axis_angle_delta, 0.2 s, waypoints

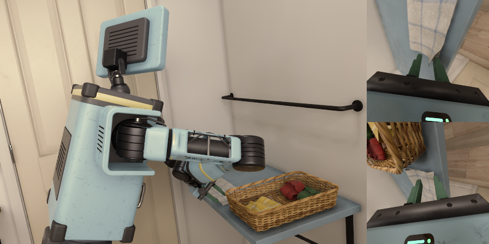R 405 -66 837, 66 -3 -75, -74 11 -66, 29. L 446 140 839, 69 10 -72, -72 20 -67, 29. Base. Camera -158 -1027 1352, 42 89 -17, 89 -44 -13

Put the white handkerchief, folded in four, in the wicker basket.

right position: -0.9 0.1 0.1; rotation: -0.10 0.98 -0.15 0.1
left position: -0.8 -0.1 0.1; rotation: 0.40 0.03 0.92 0.1
base: 0.0 0.0 0.0
